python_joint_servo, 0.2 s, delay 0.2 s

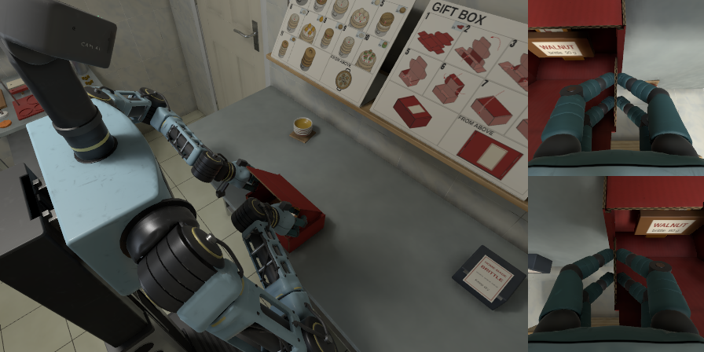R joints 24 41 -72 128 -7 -85 -14, 408 -103 937, 68 0 -74, -1 100 -1, 0, tips 19 -9 130, 19 7 130, -19 8 130, -19 -9 131. L joints 47 43 -94 128 2 -85 1, 410 102 939, 68 0 -73, 2 100 1, 0, tips 18 7 130, 19 -7 130, -19 -7 131, -19 7 131. Torso joints 811. Base. Camera 68 -475 1703, 36 56 -75, 80 -60 -6
right.servo_j([0.417, 0.710, -1.250, 2.238, -0.114, -1.479, -0.244])
right.gripper.move(0.000)
right.move_thumb(0.019, -0.009, 0.130)
right.move_index(0.019, 0.007, 0.130)
right.move_middle(-0.019, 0.008, 0.130)
right.move_ring(-0.019, -0.009, 0.131)
left.servo_j([0.824, 0.756, -1.634, 2.242, 0.026, -1.479, 0.026])
left.gripper.move(0.000)
left.move_thumb(0.018, 0.007, 0.130)
left.move_index(0.019, -0.007, 0.130)
left.move_middle(-0.019, -0.007, 0.131)
left.move_ring(-0.019, 0.007, 0.131)
torso.move(0.811)
base.move(0.000, 0.000, 0.000)

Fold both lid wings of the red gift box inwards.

right.servo_j([0.417, 0.709, -1.251, 2.237, -0.117, -1.478, -0.244])
right.gripper.move(0.025)
right.move_thumb(0.019, -0.021, 0.130)
right.move_index(0.019, 0.019, 0.130)
right.move_middle(-0.019, 0.019, 0.130)
right.move_ring(-0.019, -0.020, 0.130)
left.servo_j([0.824, 0.756, -1.635, 2.237, 0.031, -1.474, 0.021])
left.move_thumb(0.018, 0.001, 0.128)
left.move_index(0.019, 0.004, 0.125)
left.move_middle(-0.019, 0.007, 0.124)
left.move_ring(-0.019, -0.008, 0.124)
